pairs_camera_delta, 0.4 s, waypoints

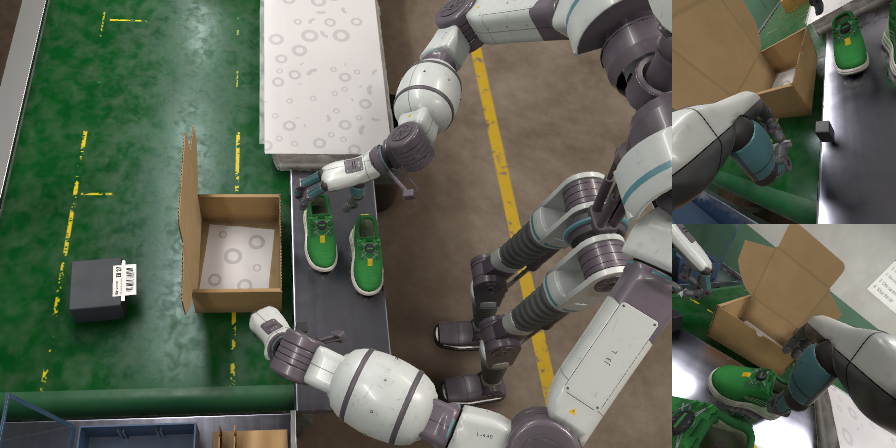R -23 -46 1595, -35 50 79, -93 -10 -35, 87, tips 21 4 153, 30 112 155, 6 112 154. L -138 261 1488, -9 52 85, 57 73 -38, 0, tips 24 -47 131, 28 -69 134, 9 -56 78. Base. Camera 1480, 8 -51 -85

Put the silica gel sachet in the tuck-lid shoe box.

R: position x=+0 y=+0 z=+0 grip=+1 thumb thumb_x=+0 thumb_y=-1 thumb_z=+0 index index_x=+0 index_y=+0 index_z=+0 middle middle_x=+0 middle_y=+0 middle_z=+0 | L: position x=-1 y=-5 z=-4 rotation rx=-0.1 ry=-0.8 rz=-1.2 grip=+1 thumb thumb_x=+1 thumb_y=-3 thumb_z=-1 index index_x=+0 index_y=+2 index_z=-1 middle middle_x=+0 middle_y=+1 middle_z=+0 | base forward=+0 left=+0 turn_left=+0.0
